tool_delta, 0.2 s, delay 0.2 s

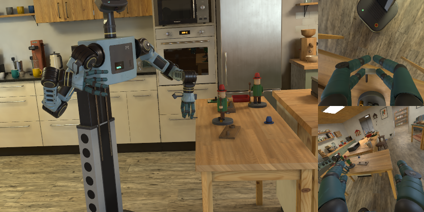R -243 241 1543, 97 19 16, 9 33 -94, 112, tips 19 -66 131, 19 66 131, -19 66 131, -19 -66 131. L 123 531 2019, -9 100 -2, -22 0 97, 3, tips 19 11 128, 19 -8 127, -19 -19 131, -19 19 131. Base. Camera 599, -1 22 97, 100 7 0

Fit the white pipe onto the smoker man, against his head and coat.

R500499500500500500500 L500501500500500500499t500500500i500500500m500513495r500486496 B484518500
